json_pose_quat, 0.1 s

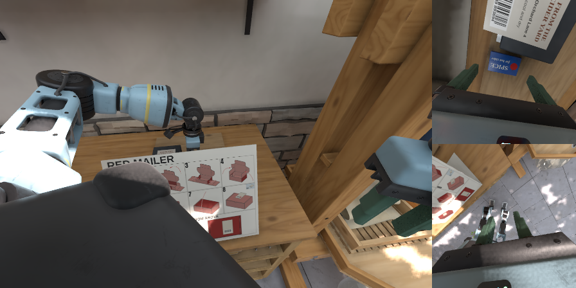R 390 -45 347, 0 1 -100, 42 -91 -1, 40. L 437 453 93, -8 6 -100, 58 81 0, 105. Base. Head 43 41. Camera 159 57 576, 55 51 -66, 68 -73 0
{"right": {"position": [0.390, -0.045, 0.347], "rotation": [0.007, -0.976, -0.217, 0.001], "gripper": 0.040}, "left": {"position": [0.437, 0.453, 0.093], "rotation": [0.046, -0.305, -0.951, -0.015], "gripper": 0.105}, "base": [0.000, 0.000, 0.000], "head": [0.749, 0.722]}

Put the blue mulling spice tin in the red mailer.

{"right": {"position": [0.390, -0.044, 0.347]}, "left": {"position": [0.435, 0.455, 0.061], "rotation": [0.046, -0.309, -0.950, -0.016]}}
